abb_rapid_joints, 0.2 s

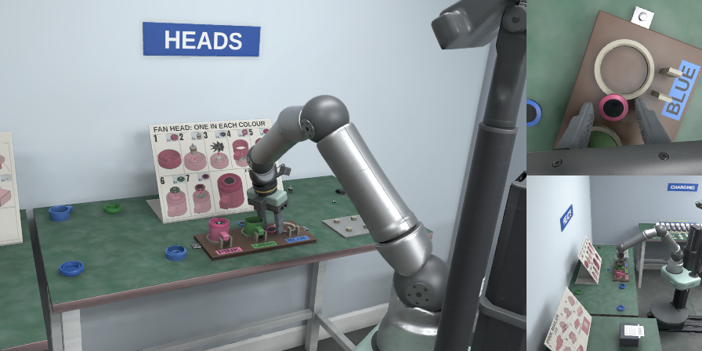R joints -12 36 -36 97 7 52 69, 546 -184 28, -6 -25 -97, -100 2 6, 48. Torso joints 381. Base. Camera -229 933 644, 56 -76 -32, -79 -61 6
MoveAbsJ [-11.8,35.8,-35.6,97.0,6.8,51.6,68.7], vmax, fine, tool0;
g_MoveTo 47.8;
Set_torso [381.5];
Set_base [0.0,0.0,0.0];

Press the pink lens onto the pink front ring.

g_MoveTo 27.8;
Set_base [-0.1,0.1,0.0];
